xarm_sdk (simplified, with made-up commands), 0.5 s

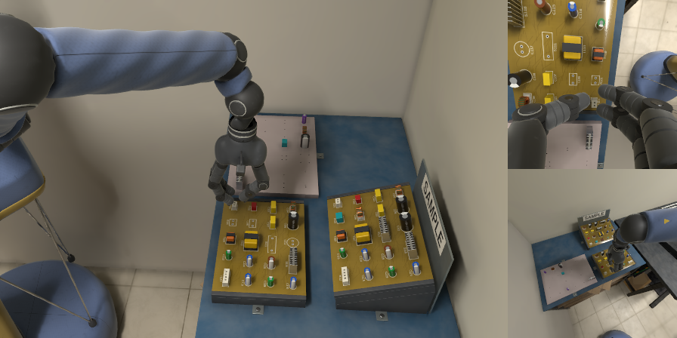R 388 -683 102, -5 5 -100, -64 77 7, 9, tips 0 -15 173, 15 17 175, -15 17 176. Base. Camera -195 -1270 928, 55 50 -67, 68 -73 0
arm.set_servo_cartesian([387.7, -682.7, 102.1, 176.0, -0.6, -140.2])
arm.set_gripper_position(53)
arm.move_thumb(0.0, -14.7, 173.1)
arm.move_index(15.2, 17.2, 175.5)
arm.move_middle(-15.2, 17.2, 175.5)
base.move(0.0, 0.0, 0.0)

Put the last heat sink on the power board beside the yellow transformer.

arm.set_servo_cartesian([469.3, -608.2, 95.1, 176.8, -0.1, -140.2])
arm.set_gripper_position(114)
arm.move_thumb(0.0, -22.7, 177.1)
arm.move_index(15.2, 21.2, 178.5)
arm.move_middle(-15.2, 21.2, 178.5)
